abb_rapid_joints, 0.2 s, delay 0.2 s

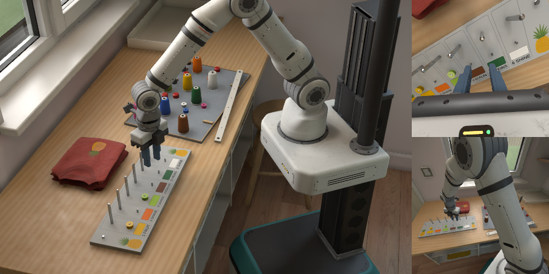R joints -2 28 108 0 43 59, 565 15 94, 1 0 -100, -84 -54 -1, 31. Torso joints 457. Base. Camera 820 1350 1176, -24 -76 -60, -95 32 -2
MoveAbsJ [-1.7,28.3,108.4,0.3,42.8,58.9], vmax, fine, tool0;
g_MoveTo 31.2;
Set_torso [456.6];
Set_base [0.0,0.0,0.0];

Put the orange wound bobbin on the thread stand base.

MoveAbsJ [9.2,21.8,117.8,0.3,40.4,45.2], vmax, fine, tool0;
